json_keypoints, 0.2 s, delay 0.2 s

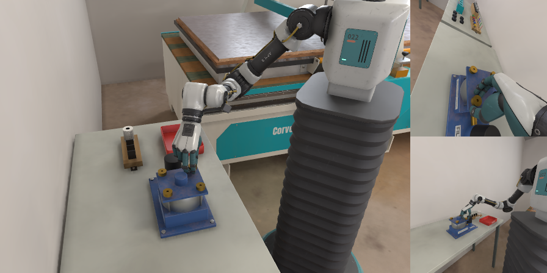R 444 -352 140, 0 0 -100, 95 30 0, 28, tips 16 24 124, 24 67 125, 6 68 125, -9 40 61, -22 41 55. Base. Camera 1114 103 754, -72 -44 -53, -52 86 -1
{"arm": {"points": [444.7, -353.0, 260.3, 421.3, -359.6, 140.3, 467.3, -345.3, 140.3], "thumb": [16.3, 24.4, 124.3], "index": [23.7, 67.3, 125.5], "middle": [6.0, 68.0, 125.1], "ring": [-9.5, 40.0, 61.0], "little": [-22.2, 40.9, 54.7]}, "base": [0.0, 0.0, 0.000]}

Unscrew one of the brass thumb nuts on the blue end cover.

{"arm": {"points": [445.2, -352.4, 260.0, 424.2, -340.1, 140.0, 466.1, -364.2, 139.9], "thumb": [14.8, 24.6, 124.7], "index": [23.5, 68.3, 125.7], "middle": [6.3, 67.9, 125.3], "ring": [-9.5, 40.2, 64.5], "little": [-21.0, 39.3, 59.7]}, "base": [0.1, -0.1, 0.000]}
